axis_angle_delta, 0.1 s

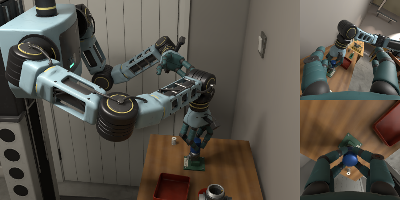R 529 -115 86, 0 0 -100, -81 -59 0, 9, tips 19 -12 130, 19 13 130, -19 13 130, -19 -13 130. L 466 11 273, 22 -97 -7, -87 -23 43, 112, tips 19 66 131, 19 -66 131, -19 -66 131, -19 66 131. Base. Camera 441 -991 720, -6 88 -48, 100 7 0

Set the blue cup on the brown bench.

right position: 0.0 0.1 1.0; rotation: 0.12 -0.05 -0.99 0.2; gripper: 0.0; thumb: 0.0 0.5 -0.2; index: 0.0 -0.8 -0.3; middle: 0.0 -0.9 -0.4; ring: 0.0 0.9 -0.4
left position: 0.2 -0.4 -0.5; rotation: 1.00 0.09 0.00 2.5; gripper: 10.3; thumb: 0.0 -1.2 0.0; index: 0.0 1.2 0.0; middle: 0.0 1.2 0.0; ring: 0.0 -1.2 0.0
base: 0.0 0.0 0.0
